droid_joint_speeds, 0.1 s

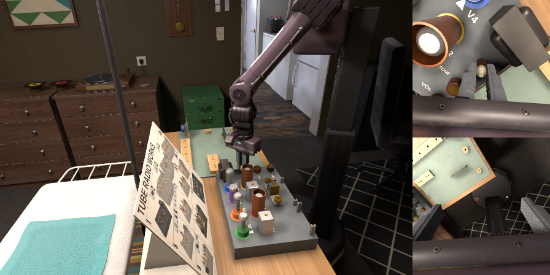R joints 149 -12 -117 70 -78 67 164, 436 88 574, 0 0 -100, 0 -100 0, 110. L joints 48 98 -100 105 -38 -6 164, 228 507 79, 0 0 -100, 95 -33 0, 13. Torso joints 934. Base. Camera 41 1250 595, 35 -81 -46, -93 -37 -5

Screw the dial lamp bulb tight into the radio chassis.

[0.00, 0.00, 0.00, 0.00, 0.00, 0.00, 0.00, 0.00, -0.19, -0.02, 0.18, -0.01, 0.01, 0.01, -2.08, 0.91, 0.000, 0.000, 0.000, 0.00]
